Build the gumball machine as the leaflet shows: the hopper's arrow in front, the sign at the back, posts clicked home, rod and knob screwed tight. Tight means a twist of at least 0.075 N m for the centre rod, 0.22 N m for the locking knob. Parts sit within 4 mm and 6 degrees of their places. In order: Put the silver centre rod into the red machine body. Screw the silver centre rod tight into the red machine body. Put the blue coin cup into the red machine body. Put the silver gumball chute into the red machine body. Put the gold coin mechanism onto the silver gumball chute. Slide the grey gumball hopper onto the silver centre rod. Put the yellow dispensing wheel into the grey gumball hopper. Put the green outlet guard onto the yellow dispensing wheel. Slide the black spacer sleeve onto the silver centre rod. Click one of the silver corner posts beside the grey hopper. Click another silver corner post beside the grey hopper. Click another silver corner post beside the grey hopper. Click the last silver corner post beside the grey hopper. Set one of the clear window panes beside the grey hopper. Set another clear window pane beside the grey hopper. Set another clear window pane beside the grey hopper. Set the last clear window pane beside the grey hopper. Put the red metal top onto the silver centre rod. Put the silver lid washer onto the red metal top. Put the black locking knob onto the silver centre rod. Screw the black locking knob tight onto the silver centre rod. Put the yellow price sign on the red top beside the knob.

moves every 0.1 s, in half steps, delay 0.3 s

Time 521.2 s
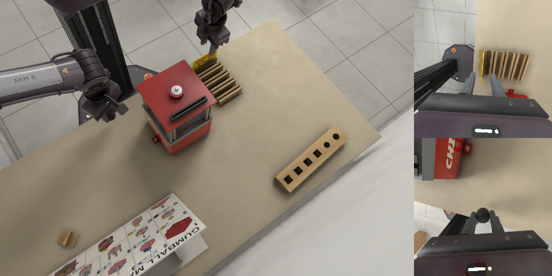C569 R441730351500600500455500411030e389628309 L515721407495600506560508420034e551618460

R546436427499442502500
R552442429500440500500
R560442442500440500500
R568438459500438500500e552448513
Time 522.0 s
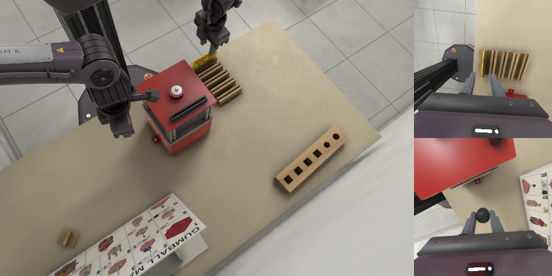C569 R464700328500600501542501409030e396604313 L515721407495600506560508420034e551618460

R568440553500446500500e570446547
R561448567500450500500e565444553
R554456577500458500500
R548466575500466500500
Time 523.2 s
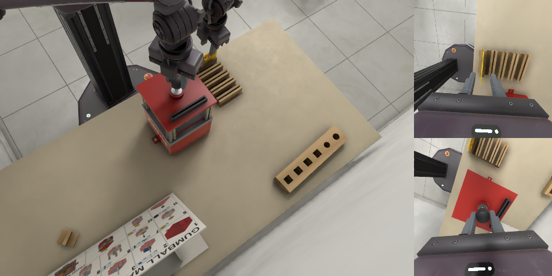C569 R493680351500600500591500458030e424588330 L515721407495600506560508420034e551618459

hold
R494500498
hold
hold
hold
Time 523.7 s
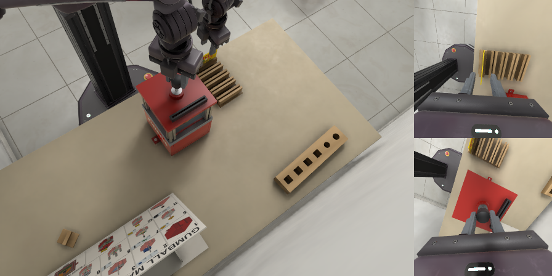C569 R493680351500600500591500458030e424588330 L515721407495600506560508420034e551618460

R497510501
R497522501
R497524501
R496520502
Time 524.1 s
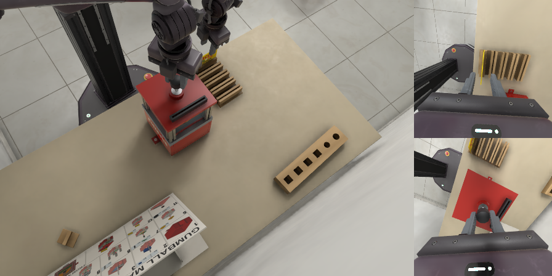C569 R492681351500600500591500458030e424589330 L515721407495600506560508420034e551618460

R494516501
R496512499
R497506501
hold
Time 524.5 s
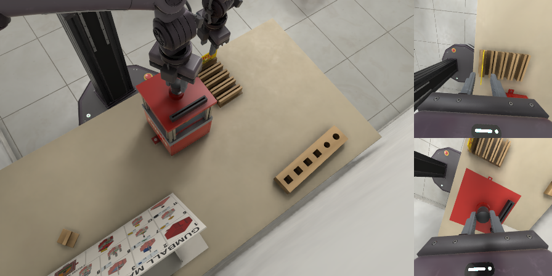C569 R492686351500600500591500458030e425591329 L515721407495600506560508420034e551618460

hold
R497500501500548500500
R497500501500598500500
R496500499500614500500e502512494
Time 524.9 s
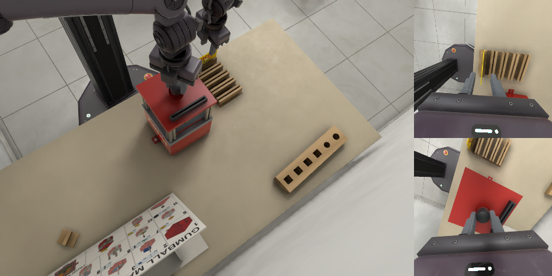C569 R492687351500600500591500458030e425592329 L515721407495600506560508420034e551618460

R496500499500616500500e501504498
R497500501498616499500e503500502
R497500501498616499500e503504499
R496500499500616500500e502500501
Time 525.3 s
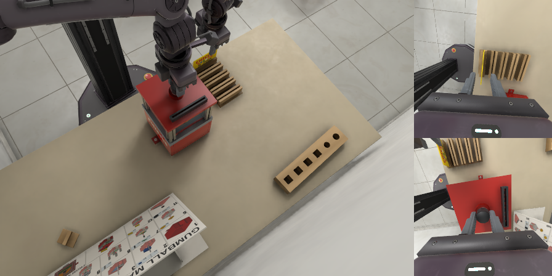C569 R492687351500600500533500405030e425595327 L515721407495600506560508420034e551618460

R496500499498616499500e503502499
R496500499498616499500e503500502
R496500499500616500500e504502501
R496500499500616500500e505498503
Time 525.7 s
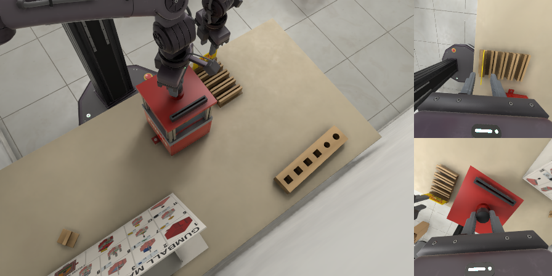C569 R492687351500600500447500415030e425595327 L515721407495600506560508420034e551618460

R496500499498614499500
R496500499497616501500e505502503
R496500499500616500500e507500504
R496500499500616500500e504496505
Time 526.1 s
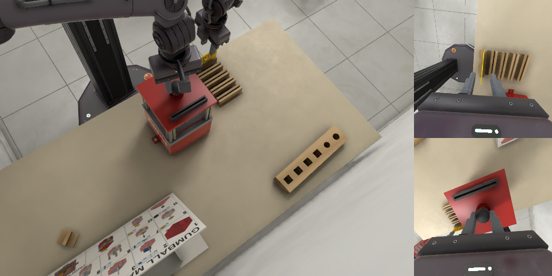C569 R492687351500600500401500487030e425595326 L515721407495600506560508420034e551618459

R496500499500616500500
R496500499500616500500e506504502
R496500499500616500500e505500503
R494500501500616500500e505498503
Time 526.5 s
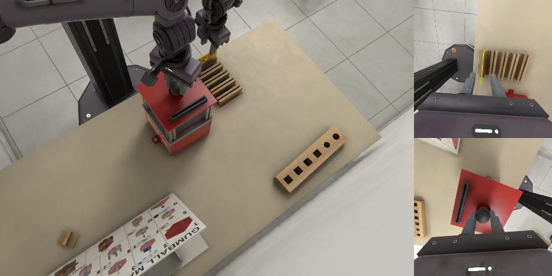C569 R492687351500600500427500569030e425595326 L515721407495600506560508420034e551618459

R496500499500616500500
R496500499500616500500e506516494
R494500501500608500500e505500503
R494500501500566500500
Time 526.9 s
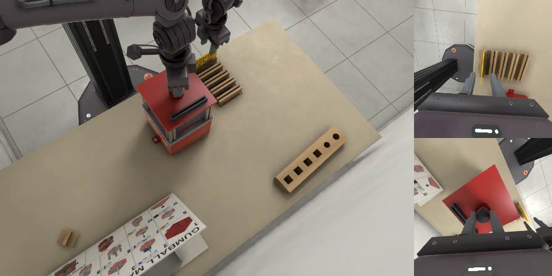C569 R492687351500600500507500600030e425596326 L515721407495600506560508420034e551618459

R494500501500522500500
hold
hold
R496500499499500502510
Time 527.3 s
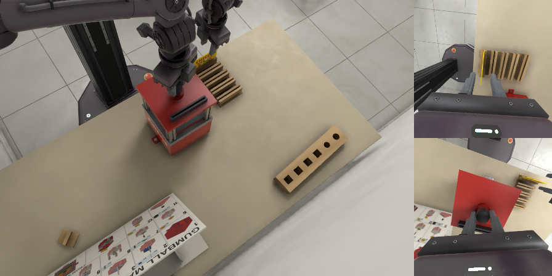C569 R492687351500600500556500583030e425596326 L515721407495600506560508420034e551618459

hold
hold
hold
hold
hold
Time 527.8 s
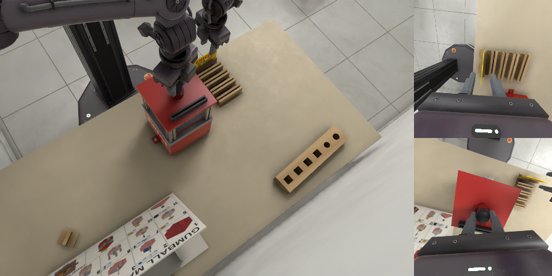C569 R492687351500600500556500583030e425596326 L515721407495600506560508420034e551618459

R498498503500492500500
R499498502500454500500
R497498501500412500500e500478514
R496498499501396498500
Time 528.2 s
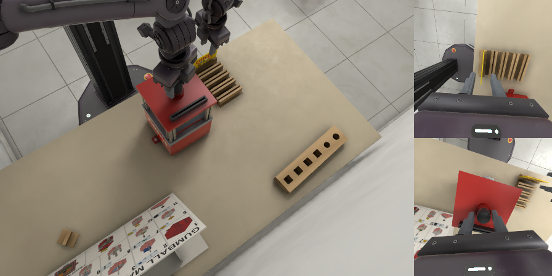C569 R492688351499600500555501583040e426596326 L515721407495600506560508420034e551618459

R497498501501394498500e501474517
R497498501500392500500
R497498501500392500500
R497500501500392500500e503476521
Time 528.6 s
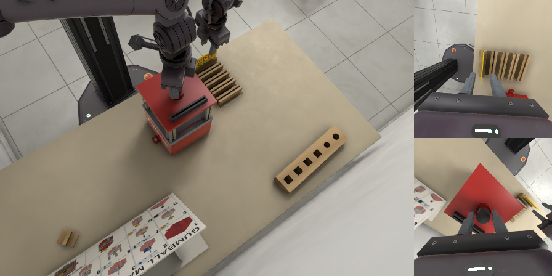C569 R492687351500600500494500600040e425590330 L515721407495600506560508420034e551618460

R497500501500392500500
R497498501500392500500
R496498499500392500500e502474526
R497498501500394500500
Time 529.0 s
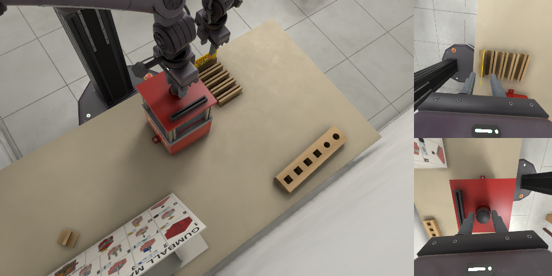C569 R492688351500600500422500563040e426585334 L515721407495600506560508420034e551618460

R497498501500394500500
R497498501501392498500e504478529
R497498501501392498500
R496498502500392500500
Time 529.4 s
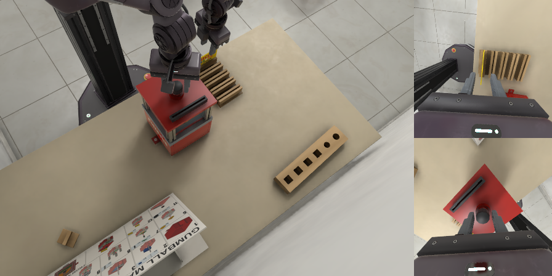C569 R492687351499600499401499485040e426579340 L515721407495600506560508420034e551618459

R497498501500392500500e507494514
R496500499500394500500e504504498
R497500498500394500500e502506494
R497498501500392500500e503502502
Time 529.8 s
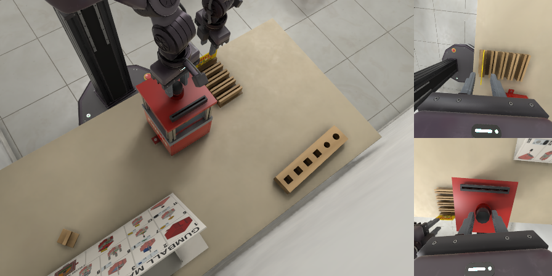C569 R492687351500600500444500417040e426575345 L515721407495600506560508420034e551618459

R497498501500392500500e503502502
R496498502500392500500e504504498
R497498501502392501500e506500502
R497498501502392501500e506500502
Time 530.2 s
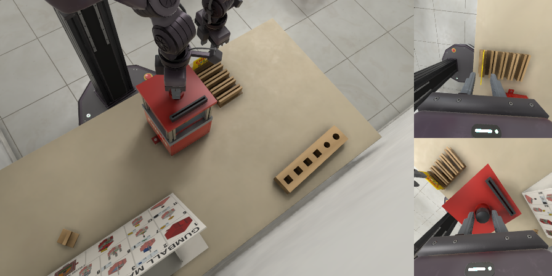C569 R492687351500600500523500403040e426575345 L515721407495600506560508420034e551618460

R497500501500392500500e504504498
R497500501500392500500e503502502
R496498499500400500460e502502501
R497498501500438500500
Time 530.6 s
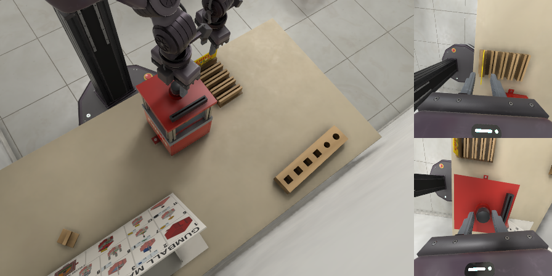C569 R492687351499600500587501451040e426575345 L515721407495600506560508420034e551618459

hold
hold
hold
hold
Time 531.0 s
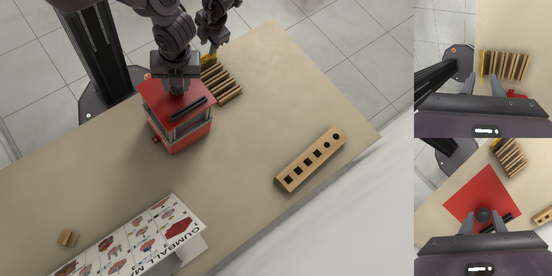C569 R492687351499600500600501508040e426575346 L515721407495600506560508420034e551618460

hold
hold
R496500499500546500500
R496500499500592500500
R496500499499606497500
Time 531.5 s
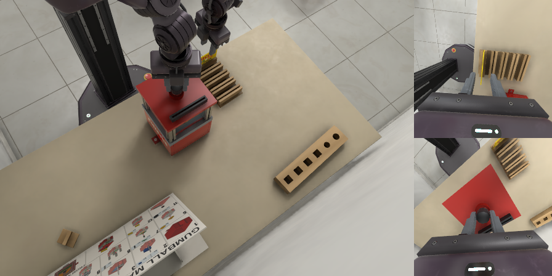C569 R492687351499600500600501507031e427575346 L515721407495600506560508420034e551618460

R496500499498606499500
R496500499498608499500
R496500499498608499500
R496500499498608499500
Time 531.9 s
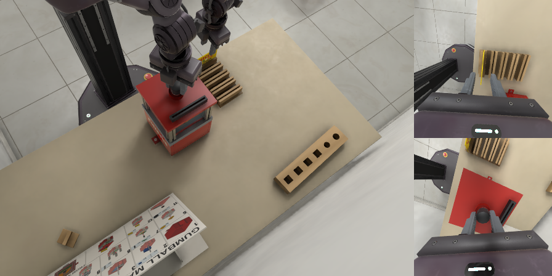C569 R492687351499600500578501437031e426580339 L515721407495600506560508420034e551618459

R496500499498608499500
R496500499498608499500e505526482
R496500499498608499500
R496500499497608501500
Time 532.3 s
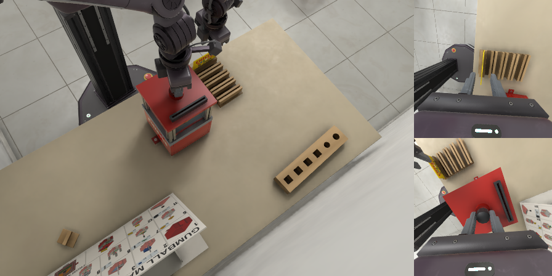C569 R492688351500600501506501400031e425586332 L515721407495600506560508420034e551618460

R496500499497608501500
R496500499497608501500e507522490
R496500499499608502500
R496500499499608502500e507512497
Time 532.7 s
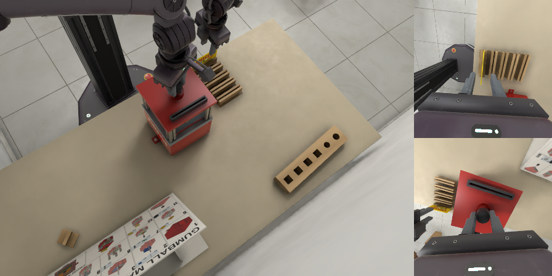C569 R492688351500600500431501428031e425592328 L515721407495600506560508420034e551618459

R496500499499608502500e508502503
R496500499499608502500e507498504
R496500499499608502500e507500504
R496500499499608502500e507498504
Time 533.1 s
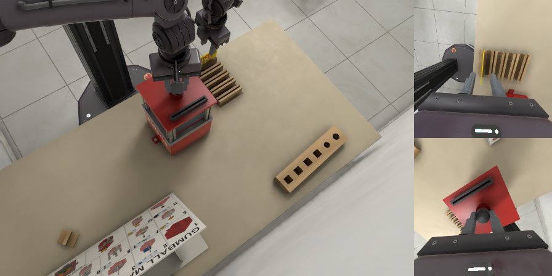C569 R492688351500600500400500502031e425595327 L515721407495600506560508420034e551618460

R496500499500608500500e505500503
R496500499500608500500e506508499
R496500499500608500500e506504502
R496500499500608500500e506502502
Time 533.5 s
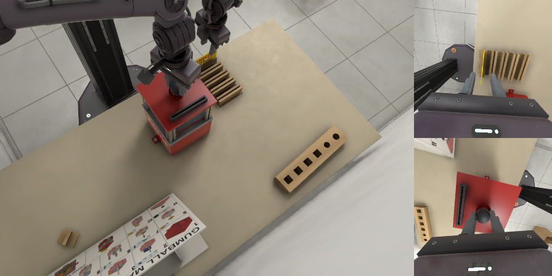C569 R492688351500600500434500575031e425594327 L515721407495600506560508420034e551618459

R496500499500608500500e505500503
R496500499500608500500
R496500499500600500500e506518494
R496500499500562500500
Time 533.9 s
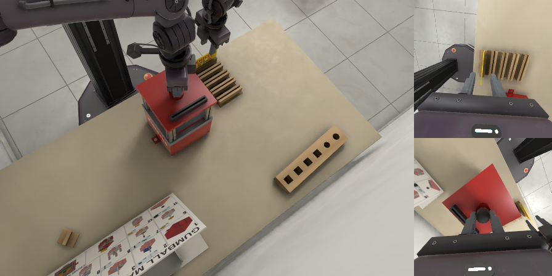C569 R492688351500600500511500599031e425595327 L515721407495600506560508420034e551618459

R496500499500522500500
hold
hold
R496500499500500500510
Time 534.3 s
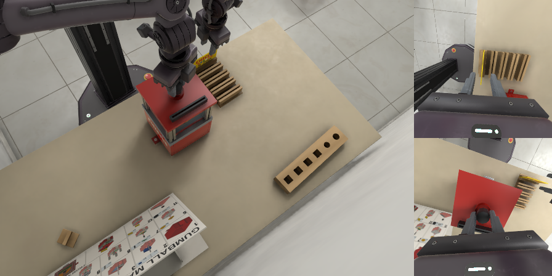C569 R492688351500600500556500583031e425597326 L515721407495600506560508420034e551618459

hold
hold
hold
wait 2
R498498503500474500500
